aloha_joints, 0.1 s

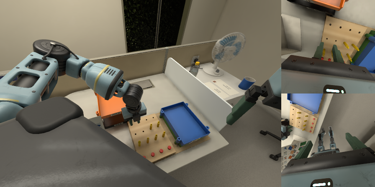R joints 113 29 -62 116 -69 115 -87, 347 -116 454, 0 0 -100, 0 -100 0, 110. L joints 112 50 -122 122 78 -65 -54, 377 237 140, 1 2 -100, 80 -61 0, 30. Torso joints 482. Base. Head 32 44. Camera 128 44 658, 61 38 -69, 53 -85 0
[1.961, 0.866, -2.133, 2.121, 1.361, -1.143, -0.936, 0.27, 1.969, 0.511, -1.087, 2.022, -1.208, 2.000, -1.519, 1.00, 0.482, 0.000, 0.000, 0.000, 0.560, 0.768]

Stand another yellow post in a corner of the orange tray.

[1.894, 0.775, -2.133, 2.184, 1.267, -1.137, -0.751, 0.27, 1.966, 0.512, -1.088, 2.022, -1.210, 1.999, -1.521, 1.00, 0.483, 0.000, 0.000, 0.000, 0.559, 0.768]
